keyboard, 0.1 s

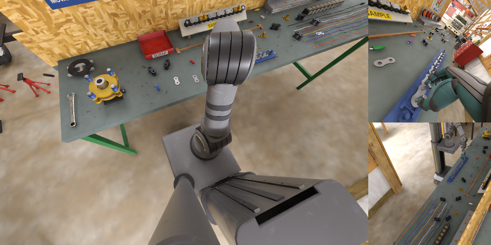R 206 513 543, -11 99 13, 92 5 39, 33, tips 13 16 104, 20 63 105, 5 62 105. Base. Camera 579, 0 93 36, 100 0 0

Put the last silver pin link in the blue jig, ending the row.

> x15
